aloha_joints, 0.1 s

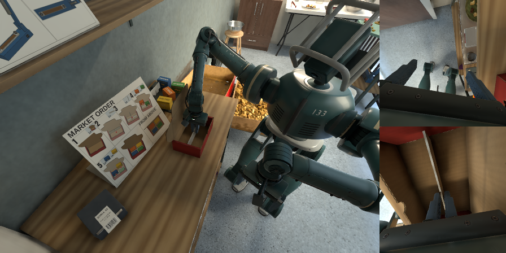R joints -20 122 7 125 108 -62 13, 342 -347 45, -2 -2 -100, 42 -91 1, 10. L joints 104 20 -86 84 -78 100 -114, 478 54 168, 0 0 -100, 0 -100 0, 110. Torso joints 290. Base. Camera 793 79 752, -47 -48 -74, -71 70 -1
[1.815, 0.343, -1.496, 1.464, -1.355, 1.748, -1.992, 1.00, -0.351, 2.134, 0.116, 2.179, 1.883, -1.088, 0.228, 0.09, 0.290, 0.000, 0.000, 0.000]

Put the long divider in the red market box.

[1.815, 0.343, -1.496, 1.465, -1.355, 1.748, -1.991, 1.00, -0.351, 2.135, 0.116, 2.179, 1.884, -1.089, 0.228, 0.08, 0.290, 0.000, 0.000, 0.000]
